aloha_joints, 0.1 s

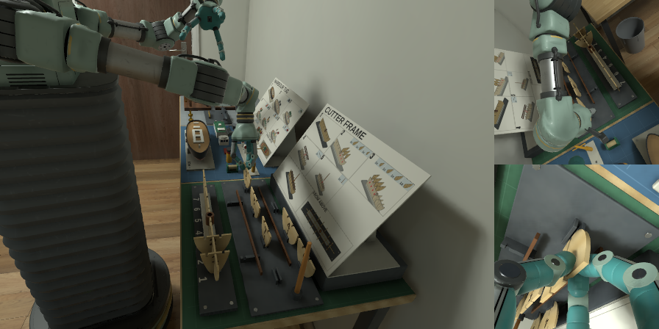R joints 76 11 -102 62 109 -109 99, 562 -143 887, -6 -35 -93, 99 -14 0, 0, tips 0 -9 145, 5 5 144, -5 5 144. L joints 75 31 -45 92 -91 101 -164, 478 30 1272, -23 -83 -50, -96 28 -3, 142, tips 0 82 147, 71 -41 147, -71 -41 147. Torso joints 475. Base. Camera 249 -878 1367, 34 79 -51, 93 -36 7
[1.305, 0.537, -0.787, 1.606, -1.591, 1.763, -2.870, 1.00, 0.000, 0.082, 0.147, 0.071, -0.041, 0.147, -0.071, -0.041, 0.147, 1.323, 0.185, -1.778, 1.085, 1.907, -1.897, 1.726, 0.00, 0.000, -0.009, 0.145, 0.005, 0.005, 0.144, -0.005, 0.005, 0.144, 0.475, 0.000, 0.000, 0.000]

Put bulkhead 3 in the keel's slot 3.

[1.305, 0.537, -0.787, 1.608, -1.591, 1.762, -2.868, 1.00, 0.000, 0.082, 0.147, 0.071, -0.041, 0.147, -0.071, -0.041, 0.147, 1.433, 0.305, -1.787, 1.378, 1.965, -1.977, 1.739, 0.23, 0.000, 0.018, 0.126, -0.024, -0.014, 0.115, 0.025, -0.014, 0.116, 0.475, 0.000, 0.000, 0.000]
